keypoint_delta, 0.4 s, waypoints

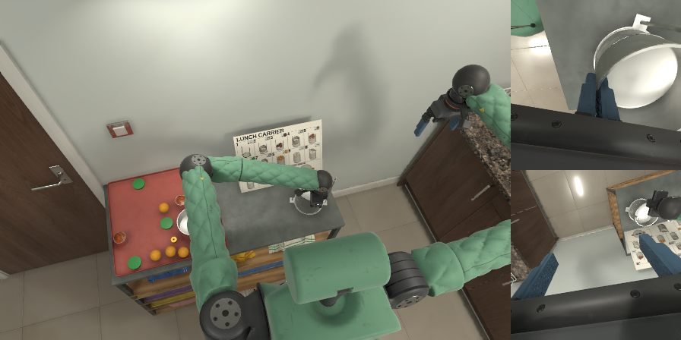R 593 917 699, 0 100 0, -97 0 -23, 110. L 301 1488 705, 0 100 0, 6 0 100, 4. Base. Camera 1611, 3 86 51, 100 -3 0

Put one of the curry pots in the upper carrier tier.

R500500500 L500500500500501524498501476 B500500500
